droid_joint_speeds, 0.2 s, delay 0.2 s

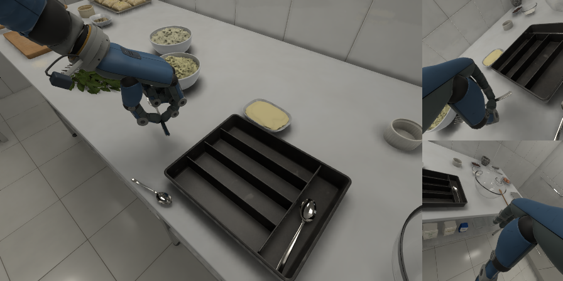R joints 144 3 48 113 91 46 -77, 598 42 238, 0 0 -100, 100 0 0, 154, tips 26 -17 196, 37 167 199, 7 168 200, -22 168 194. L joints 129 -2 -43 115 -59 35 71, 613 605 100, 1 0 -100, -92 -39 -1, 0, tips 29 -62 176, 33 -86 179, 11 -71 108, -18 -67 96. Torso joints 326. Camera 743 155 521, 0 65 -76, 100 -4 -3

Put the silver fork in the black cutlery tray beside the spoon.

[0.00, 0.00, 0.00, 0.00, 0.00, 0.00, 0.00, 0.00, 0.000, 0.000, 0.000, 0.000, 0.000, 0.000, 0.000, 0.000, 0.000, 0.000, 0.000, 0.000, 0.04, 0.00, 0.00, 0.00, -0.05, -0.02, 0.03, 1.00, 0.000, 0.000, 0.000, 0.000, 0.000, 0.000, 0.000, 0.000, 0.000, 0.000, 0.000, 0.000, 0.000]
